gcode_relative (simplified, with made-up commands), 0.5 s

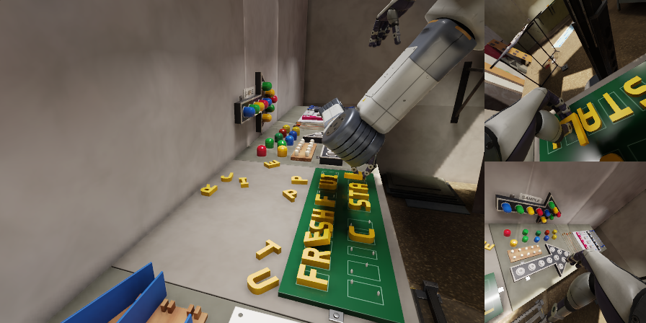R 516 58 461, 0 0 -100, 100 0 0, 96, tips 15 -12 123, 21 106 124, 4 106 125, -13 107 122, -28 104 102. L 364 208 55, -1 2 -100, 50 86 1, 6, tips 15 -35 124, 23 -56 126, 6 -56 125, -10 -42 56, -22 -41 51. Base. Camera -345 784 413, 91 -22 -34, -25 -97 -3

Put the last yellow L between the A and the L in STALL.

T2 G91 G1 X2.9 Y-16.0 Z-10.8 A0.1 B0.3 C-3.2 S0.0
